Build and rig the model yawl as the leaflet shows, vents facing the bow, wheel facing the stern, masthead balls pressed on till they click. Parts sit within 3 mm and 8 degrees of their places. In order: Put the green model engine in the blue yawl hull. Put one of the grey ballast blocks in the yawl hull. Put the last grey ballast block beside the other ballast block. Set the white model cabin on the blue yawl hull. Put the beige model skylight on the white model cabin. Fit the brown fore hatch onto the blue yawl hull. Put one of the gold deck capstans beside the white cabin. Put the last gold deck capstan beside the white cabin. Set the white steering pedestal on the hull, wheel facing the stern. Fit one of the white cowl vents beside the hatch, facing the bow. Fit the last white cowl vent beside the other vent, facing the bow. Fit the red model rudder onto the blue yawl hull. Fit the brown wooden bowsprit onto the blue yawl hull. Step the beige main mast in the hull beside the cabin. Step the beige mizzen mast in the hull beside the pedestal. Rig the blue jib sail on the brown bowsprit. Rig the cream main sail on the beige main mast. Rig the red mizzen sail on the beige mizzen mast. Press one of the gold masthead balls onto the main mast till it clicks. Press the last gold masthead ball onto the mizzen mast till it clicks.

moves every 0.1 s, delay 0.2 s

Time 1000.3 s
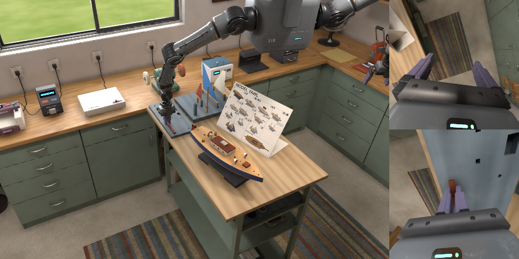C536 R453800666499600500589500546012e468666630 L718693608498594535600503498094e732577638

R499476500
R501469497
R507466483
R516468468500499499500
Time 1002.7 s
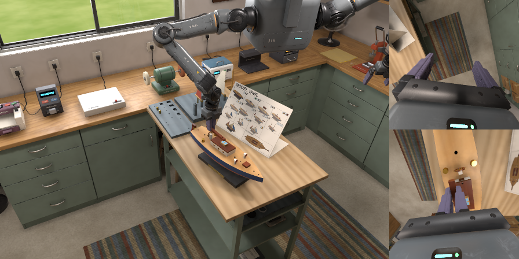C536 R519750584500600499581500558012e460633607 L718693608498594535600503498094e732577637

R539503464500498501500
R539505463500498500500e532536466
R538507463500497500500e534529466
R538509463500497500500e536520464
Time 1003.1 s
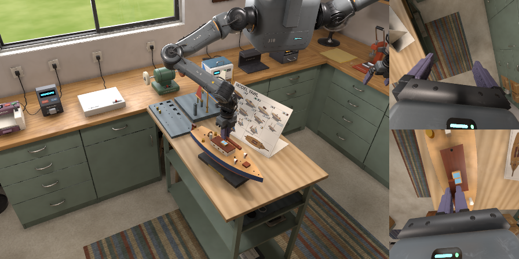C536 R536750568500600500579500561012e470653594 L718693608498594535600503498094e732577637

R538511463500498500500e538511462
R536513462e539510466
R535515462e540513473
R534517464e540514478
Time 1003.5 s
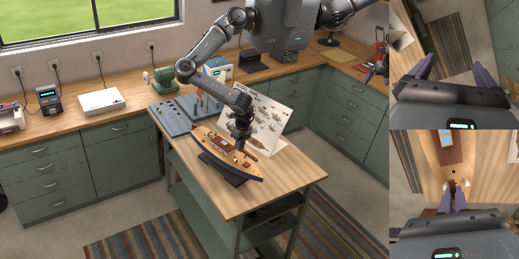C536 R551754553500600501577500563012e486662578 L718693608498594535600503498094e732577638

R531517466499500500500
R526517470
R518514479
R510510487
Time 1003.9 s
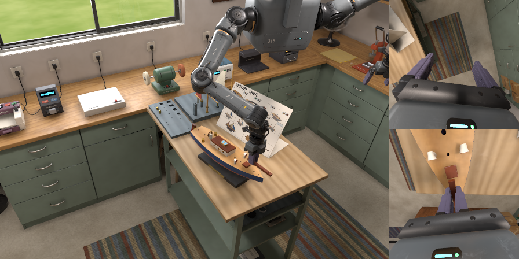C536 R567762535500600501577500564012e504668567 L718693608498594535600503498094e732577638

R504505494
hold
hold
hold
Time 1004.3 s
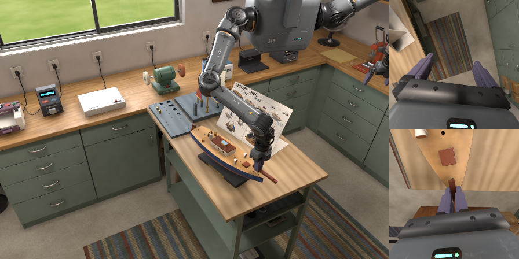C536 R571766530500600500577500563012e512670564 L718693608498594535600503498094e732577638

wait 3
R499503500
R500507500
R500509500
R500508500
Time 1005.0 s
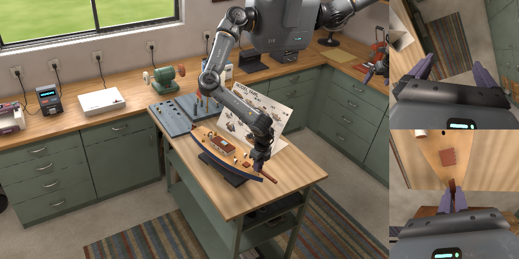C536 R571766530500600500577500563012e512670565 L718693607498594535600503498094e732577638

R500507500
R500506501
hold
R500501500
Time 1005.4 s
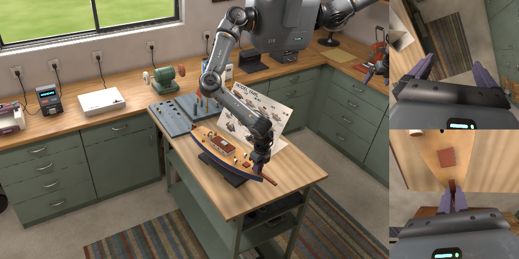C536 R571770530500600500577500563012e513672565 L718693608498594535600503498094e732577638

hold
hold
R500503500
R500506500
R499505500
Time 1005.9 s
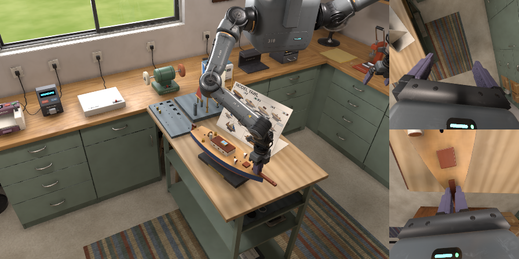C536 R571771530500600500577500563012e513672565 L718693608498594535600503498094e732577638

R499503501500500500517
hold
hold
hold
hold
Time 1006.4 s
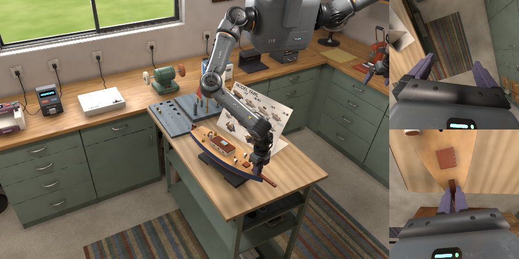C536 R571773530500600500577500563012e514673565 L718693607498594535600503498094e732577638

hold
R500499500
R500495500
R499491500
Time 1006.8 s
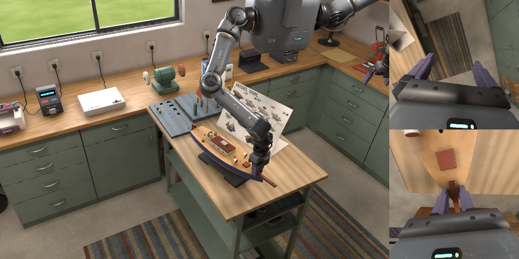C536 R570773530500600500577500563029e513673566 L718693608498594535600503498094e732577638

R499485499
R500482500
R500484500
R500489500
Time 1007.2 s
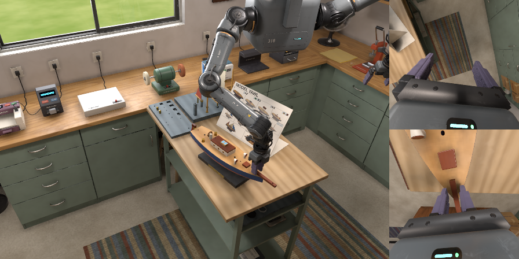C536 R570769531500600500577500563029e512672565 L718693608498594535600503498094e732577638

hold
hold
R500500500
hold
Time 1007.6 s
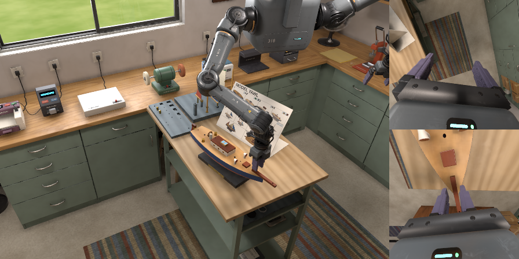C536 R570764530500600500577500563029e510670565 L718693607498594535600503498094e732577638

hold
B497499503
B492497509
B486494515
R500500501 B481491520
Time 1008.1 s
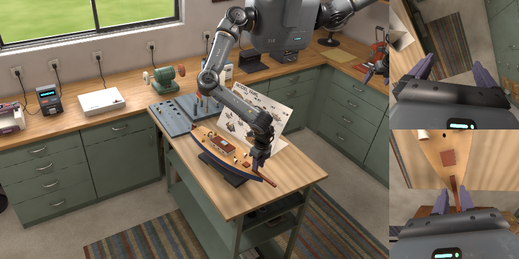C536 R571764531500600500577500564029e511670565 L718693609498594535600503499094e732577638

B476489526
B470487532
B465485538
B461482543
